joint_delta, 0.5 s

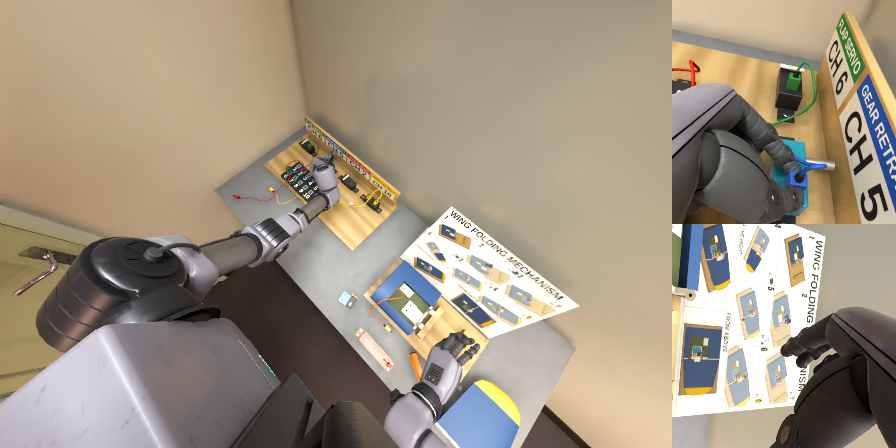R joints -40 17 137 153 31 161, 343 -266 205, 60 -62 -51, 78 60 17, 96, tips 15 -12 123, 26 105 124, 5 106 125, -16 106 122, -40 102 103. L joints 22 11 44 -41 -44 149, 597 496 59, 72 7 -69, 28 -94 19, 1, tips 14 -34 124, 21 -55 126, 5 -45 64, -12 -43 56, -28 -41 51. Torso joints 716. Base. Head 46 69. Camera 199 40 873, 25 26 -93, 72 -70 0

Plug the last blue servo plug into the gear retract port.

R499504502498502504500i500500500r500500500 L506496461466519535499t503481493i499519491m500500499r500500499l500500500 B500500500
